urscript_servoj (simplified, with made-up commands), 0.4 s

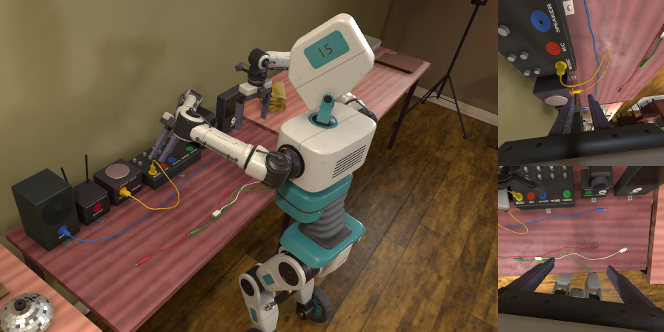R joints 112 8 -80 90 -68 102 -93, 372 26 297, 0 0 -100, 0 -100 0, 128. L joints 103 27 -114 75 78 -112 -38, 526 356 169, -11 70 -70, -99 -17 -2, 34. Torso joints 321. Base. Camera -583 1074 1180, 52 -59 -61, -68 -72 11
right: servoj([1.9532, 0.1373, -1.3931, 1.5722, -1.1813, 1.7853, -1.6295])
right: rq_move(0)
left: servoj([1.7915, 0.4658, -1.9903, 1.3121, 1.3690, -1.9535, -0.6614])
left: rq_move(188)
set_torso([0.321])
set_base([0.000, 0.000, 0.0000])

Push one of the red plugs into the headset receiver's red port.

right: servoj([1.9555, 0.1368, -1.3920, 1.5701, -1.1800, 1.7877, -1.6303])
left: servoj([2.0129, 0.7586, -2.1593, 1.7394, 1.4235, -1.9233, -0.5919])
left: rq_move(193)
set_torso([0.320])
set_base([0.000, 0.000, -0.0001])
